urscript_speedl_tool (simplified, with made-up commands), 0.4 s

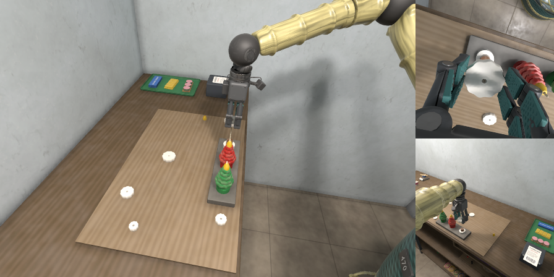R 112 442 652, 0 100 0, -15 0 -99, 54. Camera 607, 3 64 77, 100 -5 0

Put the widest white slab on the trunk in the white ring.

speedl(in_tool([0.001, 0.000, 0.133, 0.00, 0.00, 0.00]), a=5)
rq_move(153)
